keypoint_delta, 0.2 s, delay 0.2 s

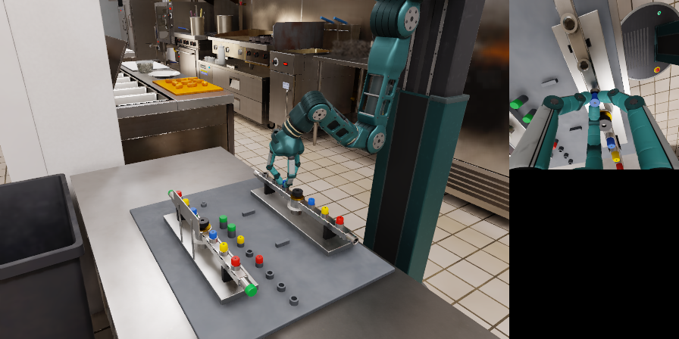R 93 462 949, 0 100 1, 96 0 -28, 11, tips 0 -13 151, 13 8 151, -12 7 151. Base. Camera 571, 0 41 91, 100 0 0

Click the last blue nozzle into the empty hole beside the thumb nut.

R499517500484500505519500495t500530479i464479468m534480469
